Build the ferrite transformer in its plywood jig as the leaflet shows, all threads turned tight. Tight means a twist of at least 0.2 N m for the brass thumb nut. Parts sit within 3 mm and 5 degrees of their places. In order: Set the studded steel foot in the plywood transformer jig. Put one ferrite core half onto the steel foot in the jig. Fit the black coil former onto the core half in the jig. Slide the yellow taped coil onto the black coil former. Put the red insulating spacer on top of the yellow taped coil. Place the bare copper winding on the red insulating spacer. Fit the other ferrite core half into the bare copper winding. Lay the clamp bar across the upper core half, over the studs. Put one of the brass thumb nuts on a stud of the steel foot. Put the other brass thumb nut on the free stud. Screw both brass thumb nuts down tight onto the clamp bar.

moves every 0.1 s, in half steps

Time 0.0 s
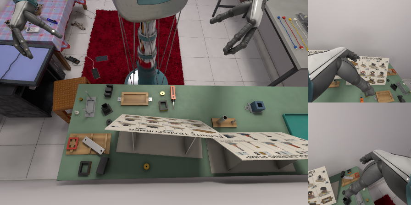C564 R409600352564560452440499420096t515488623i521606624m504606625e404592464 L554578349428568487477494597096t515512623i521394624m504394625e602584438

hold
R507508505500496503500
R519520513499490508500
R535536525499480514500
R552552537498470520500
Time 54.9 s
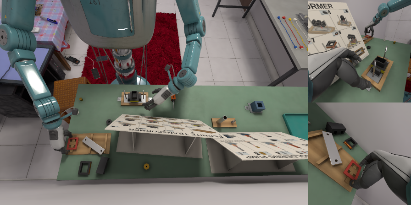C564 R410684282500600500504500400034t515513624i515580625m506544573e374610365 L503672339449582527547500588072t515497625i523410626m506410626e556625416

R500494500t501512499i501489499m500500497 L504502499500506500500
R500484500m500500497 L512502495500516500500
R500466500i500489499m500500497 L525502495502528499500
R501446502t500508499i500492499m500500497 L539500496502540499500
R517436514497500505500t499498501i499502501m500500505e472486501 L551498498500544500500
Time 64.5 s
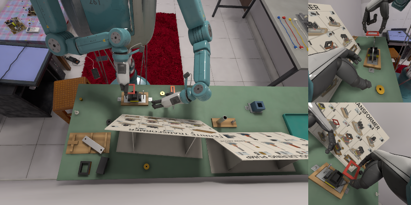C564 R476654343499600496502496400033t516514624i515580626m506545563e405625380 L517672339465582546580500561072t515497625i523410626m506410626e558619399

R517560514
R504560505
R500552500
R500542500
R500524500
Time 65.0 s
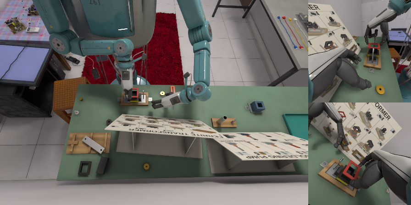C564 R478668345503600498500498400033t516514624i515580626m506545563e405628385 L517672339465582546580500561072t515497625i523410626m506410626e558619399

hold
hold
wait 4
R500498500
hold
hold
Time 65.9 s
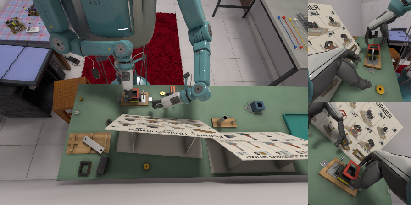C564 R478669345503600498500498400033t516514624i515580626m506545563e404628385 L517672339465582546580500561072t515497625i523410626m506410626e558619399

hold
R500506500500500497500
R498510501500498494500
R497512500
R497510500
R500510500
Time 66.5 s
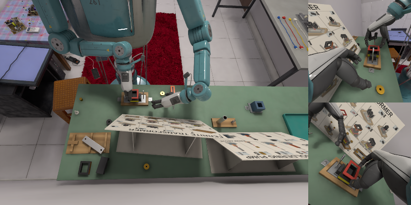C564 R478671345505600498501498400033t516514624i515580626m506545563e403629386 L517672339465582546580500561072t515497625i523410626m506410626e558619399

R500510500
hold
hold
hold
R500512500
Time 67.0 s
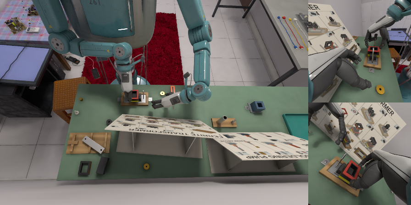C564 R478672345505600498501498400033t516514624i515580626m506545563e403629387 L517672339465582546580500561072t515497625i523410626m506410626e558619399

R500522500e497500497
R500522500
R500514500
R500508500
hold
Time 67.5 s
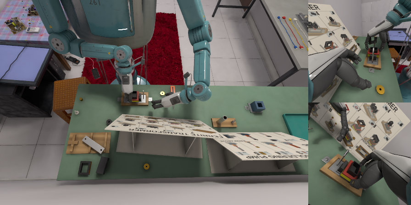C564 R478676345505600498501498400033t516514624i515580626m506545563e403629386 L517672339465582546580500561072t515497625i523410626m506410626e558619399

hold
R500500500t500506500i500495500 L492482499500502500500
Rt499500500i500500501 L480460498500504500500
Rt500499500i500501500 L467432499500506500500
R500496500t500498500i500501500 L457412499500508500500
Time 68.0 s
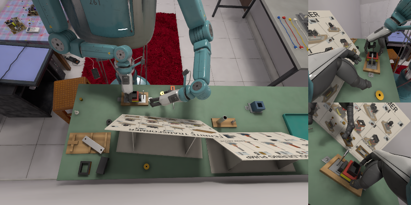C564 R478676345505600498501498400035t515513624i515581626m506545563e403629386 L513664339467582547581500559072t515497625i523410626m506410626e559618398

R500480500t500498500i500502500 L453404498500508500500
R500460500t500497500i500503500 L453408498501508502500
R500440500t500492500i500508500m500499504 L465428499501506502500
R502426499t500488500i500511499m500500506 L476450500501504502500
R500420497502498499500m500500506e505488478 L487474500
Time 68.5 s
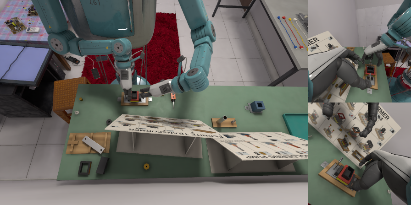C564 R478664345506600498501498400047t515505624i515590626m506544566e403628385 L503643339470582548584500554072t515497625i523410626m506410626e560615393

R495418491500496497500t500495500m500500506e498484473
R481414474498488491500i500501500m500499505e471484467
R465412456497476481500m500499504e439482463
R451416437495466473500e404476464
R441418424493460467500
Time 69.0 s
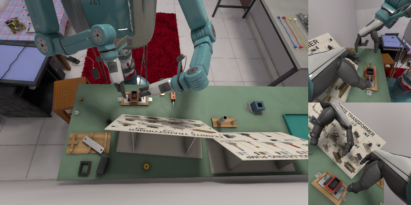C564 R472642337519598498517495402054t515500624i515594625m506543573e392623376 L503642339469582549584500554072t515497625i523410626m506410626e560615393

R432414429491458465500m500500501
R428412443490458464500
R427416455487462464500
R430424465484466466500
R444444471485474473500
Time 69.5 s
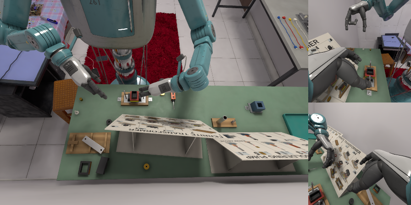C564 R455620322548588500546474415054t515500624i515594625m506543574e360611375 L503642339469582549584500554072t515497625i523410626m506410626e560615393

R462466477490482482500
R483484486495492491500
R496496495499498496500
hold
hold
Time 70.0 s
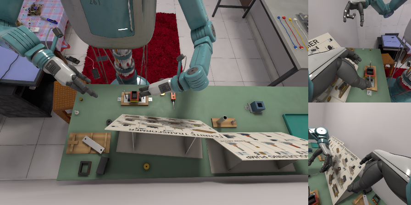C564 R450614319556583499550466421054t515500624i515594625m506543574e354607377 L503642339469582549584500554072t515497625i523410626m506410626e560615393

hold
hold
hold
R500502500
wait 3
B500500504
B500499516
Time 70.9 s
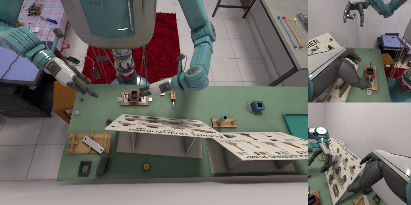C564 R451615319556583500551466421054t515500624i515594625m506543574e354608376 L503642339469582548584500554072t515497625i523410626m506410626e560615393

B500498533
B500498549
B501497559
B501497564
B501497564
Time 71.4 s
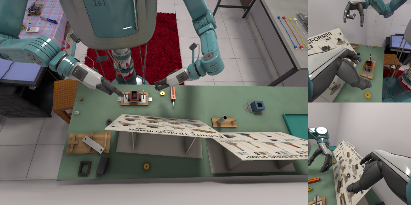C564 R472615320555583511566466433054t515500624i515594625m506543574e364608358 L520642350460582541571500570072t515497625i523410626m506410626e564615413

R498500501 B500497559
B500497549
B500498534
B500499516
hold
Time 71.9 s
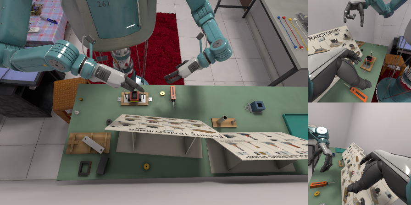C564 R486615323553583519574466442054t515500624i515594625m506543574e375608344 L528642359454582535561500579072t515497625i523410626m506410626e564615430

hold
hold
hold
hold
R500506500e501508502 L500506500e503506500
R500522500e503526500 L500522500e506518500
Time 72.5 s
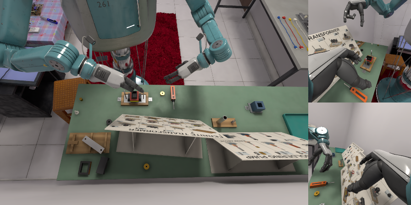C564 R485616323553583518574466442054t515500624i515594625m506543574e375608345 L528643359455582535561500579072t515497625i523410626m506410626e564615430

R502540499e504546502 L500540500e506534500
R502550499e503554503 L502550499e506542500
R500552500e501554502 L500552500e506544500
R500550500e501552502 L500548500e507542502
R500542500e502550499 L500542500e508540501
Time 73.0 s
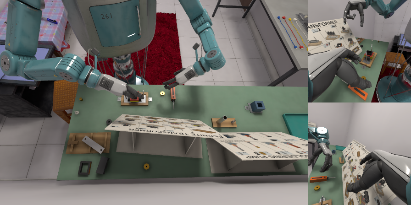C564 R486629323553583518574466442054t515500624i515594625m506543574e376621345 L528656359455582535561500579072t515497625i523410626m506410626e565626430

R500530500e503546495 L500532500e510538499
R500516500e505532493 L500516500e510526499
hold
R498498501
hold
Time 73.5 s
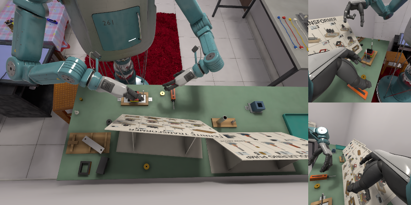C564 R485632323553583518574466442054t515500624i515594625m506543574e376628344 L528659359455582535561500579072t515497625i523410626m506410626e567631430

hold
R481504493500504500500t500501500i500499500
R459506485497508500500t500502500i500498500
R431508478497514500500t500506501i500494501m500500499 L498500501
R407512471500520500500t500501500i500499500m500501500
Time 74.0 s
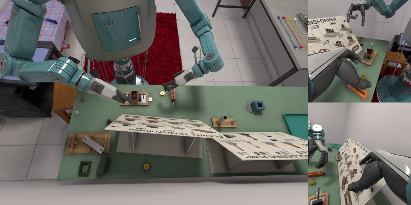C564 R475633320554583513569465437048t515503625i515590626m506543574e368626347 L528659359454582535561500579072t515497625i523410626m506410626e567631430

R390514470504526502500t500504500i500496500m500500499
R385516467508528506500t500499500i500500499m500500501
R397528454515532508500t500502500i500498500m500499500
R414542436518534508500t500499500i500501500m500500501
R435554421518534508500
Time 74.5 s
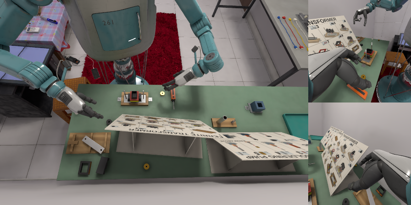C564 R448640307552585507550476417047t515504625i515589625m506543574e348614358 L528659359454582535561500579072t515497625i523410626m506410626e567631430

R453560411515532508500
R465566406514530507500
R469566405511530507500
R472566406511528507500
R476566405510528505500
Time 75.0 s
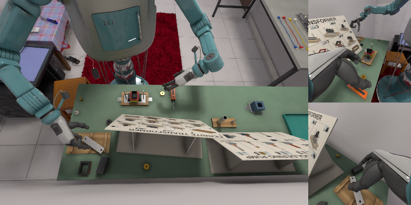C564 R439657282549587505527490404048t515504625i515589625m506543575e355621355 L528659359455582535561500579072t515497625i523410626m506410626e567631430

R478566403510528505500
R479566408508528506500
R480562412508526506500
R481556419508524506500
R488542437507520505500
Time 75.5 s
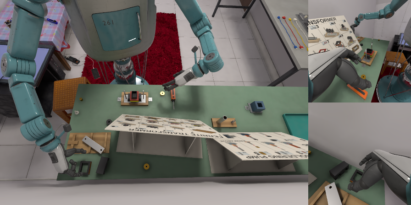C564 R434672261547588502506498400048t515504625i515589625m506544575e371626346 L528659359455582535561500579072t515497625i523410626m506410626e567631430

R493528458503512503500
R497514479500506503500
hold
hold
hold
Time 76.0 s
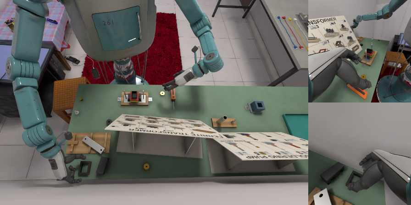C564 R433676255545589500501500400048t515504625i515589625m506544575e376627343 L528659359455582535561500579072t515497625i523410626m506410626e567631430

hold
R498516504
R497530505500502500500
R497538505
R498536501
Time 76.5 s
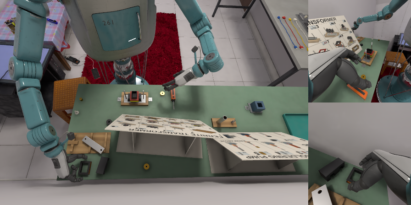C564 R432682256545589500500500400048t515504625i515589625m506544575e377628344 L528659359455582535561500579072t515497625i523410626m506410626e567631430

R498532501
R500522500
R500512500
hold
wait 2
Rt499504500i500495500
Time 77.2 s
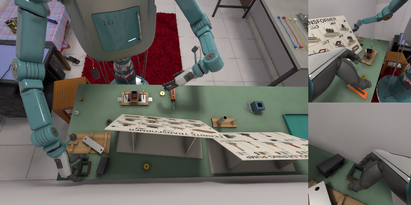C564 R432686256545589500500500400048t516503625i515589625m506544575e379629344 L528659359455582535561500579072t515497625i523410626m506410626e567631430

hold
Ri500495500
Rt499504500i500495500
Ri500495500
Ri500495500
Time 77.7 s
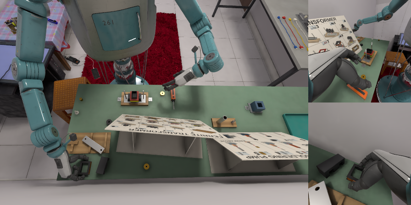C564 R432686256545589500500500400040t516507625i515581625m506544575e379629344 L528659359455582535561500579072t515497625i523410626m506410626e567631430

Rt499504500i500495500
Ri500495500
Ri500495500
Rt500504500i500495500
Rt500502500i500497500m500500499
Rt500508500i501492499m500500498
Rt500513499i501487498m500500497
Rt500515499i501486498m500500497
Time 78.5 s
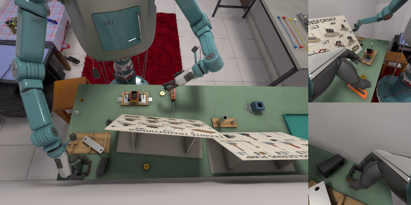C564 R432686256545589500500500400035t516509625i515575625m506544573e379629344 L528659359455582535561500579072t515497625i523410626m506410626e567631430

R500496500t500517498i501485497m500500497
R500486500m500500497
R502466499m500500497
R503446500i502484497m500500497
R506434516503500500500
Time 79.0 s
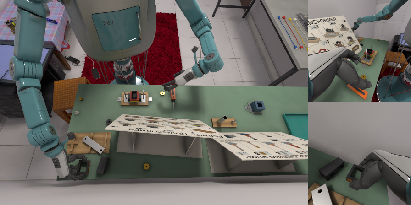C564 R432680256545589500500500400034t515510624i515575625m506544568e376628344 L528659359455582535561500579072t515497625i523410626m506410626e567631430

R514432544506500500500m500500497
R522440576508502501500
R530454600511502501500m500500497
R535462612513502502500e462502530
R538466615514502501500
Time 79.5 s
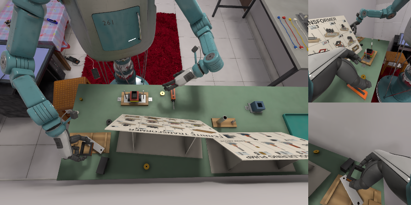C564 R438665276544590505498507400034t515510624i515575625m506544564e366628351 L528659359454582535561500579072t515497625i523410626m506410626e567631430

R539468617514502501500m500501499
R539468617514500501500
R539468617514500501500
R542470617514500501500
R548472614513500502500
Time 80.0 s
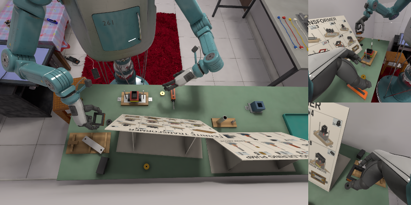C564 R447658304543589513496517402035t515510624i515575625m506545563e365631356 L528659359455582535561500579072t515497625i523410626m506410626e567631430

R555474614511498501500
R569482602506496500500
R587496586497492500500e578538499
R599498576487490498500e586536503
R600492577478490495500e588534511
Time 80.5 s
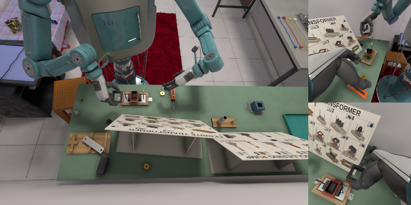C564 R467653332543589516500517402035t515510624i515575625m506545563e382640357 L528659359455582535561500579072t515497625i523410626m506410626e567631430

R585498575474490494500e571530521
R563520562476492494500e540526529
R537544540485496497500e510518531
R516556518493498498500e487510524
R502556506e477504519
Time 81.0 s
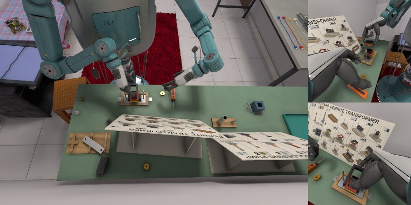C564 R482660345545589502505500400035t515510624i515575625m506545563e391646363 L528659359455582535561500579072t515497625i523410626m506410626e567631430

R497550500e478502514
R499534498
hold
R500502500
hold
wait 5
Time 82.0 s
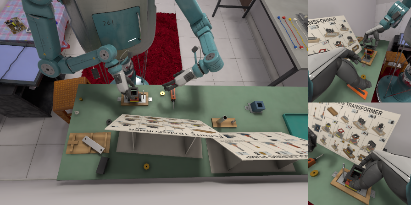C564 R482668345545589503506500400035t515510624i515575625m506545563e388646365 L528659359455582535561500579072t515497625i523410626m506410626e567631430

R500504500
R502508499497500500500
R502510499
R500508500
R500508500
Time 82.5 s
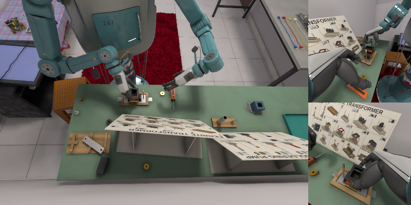C564 R482669344545589502506499400035t515510624i515575625m506545563e387646366 L528659359455582535561500579072t515497625i523410626m506410626e567631430

R500506500
R500504500
hold
hold
hold
R500508500
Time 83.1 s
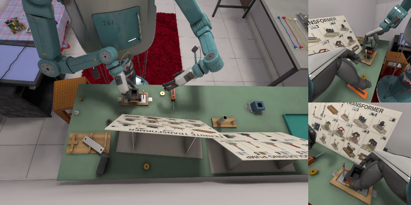C564 R482671344545589502506499400035t515510624i515575625m506545563e387646366 L528659359455582535561500579072t515497625i523410626m506410626e567631430

R500516500
R500518500
R500512500
hold
hold
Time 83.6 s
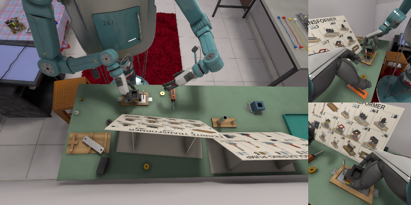C564 R482674344545589502506499400035t515510624i515575625m506545563e387646367 L528659359455582535561500579072t515497625i523410626m506410626e567631430

hold
Rt501508500i501492499
Rt500500499i500499500
Rt500499500i500501500
R500496500t500499500i500502500
R500480500t500499500i500502500
R500460500t500498500i500503500e510496487
R500440500t500493500i500511500m500499504e518496482
